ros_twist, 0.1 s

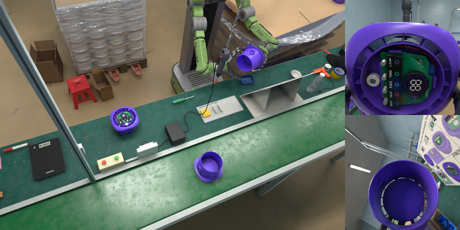R 535 -71 223, 36 90 26, 41 9 -91, 126, tips 18 -101 127, 18 102 129, -18 102 129, -18 -102 129. L 512 22 220, 34 -94 6, -94 -34 0, 126, tips 19 83 140, 18 -84 139, -18 -84 139, -18 84 139. Base. Camera 1411 -1021 1400, -47 27 -84, 38 92 8

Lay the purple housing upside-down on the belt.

right_twist: {linear: {x: -0.004, y: 0.101, z: 0.007}, angular: {x: 0.00, y: 0.00, z: 0.00}}
right_gripper: {position: 0.126}
right_thumb: {thumb_x: 0.000, thumb_y: 0.000, thumb_z: 0.000}
right_index: {index_x: 0.000, index_y: 0.000, index_z: 0.000}
right_middle: {middle_x: 0.000, middle_y: 0.000, middle_z: 0.000}
right_ring: {ring_x: 0.000, ring_y: 0.000, ring_z: 0.000}
left_twist: {linear: {x: 0.000, y: 0.000, z: 0.000}, angular: {x: 0.00, y: 0.00, z: 0.00}}
left_gripper: {position: 0.126}
left_thumb: {thumb_x: 0.000, thumb_y: 0.000, thumb_z: 0.000}
left_index: {index_x: 0.000, index_y: 0.000, index_z: 0.000}
left_middle: {middle_x: 0.000, middle_y: 0.000, middle_z: 0.000}
left_ring: {ring_x: 0.000, ring_y: 0.000, ring_z: 0.000}
cmd_vel: {linear: {x: 0.000, y: 0.000}, angular: {z: 0.00}}
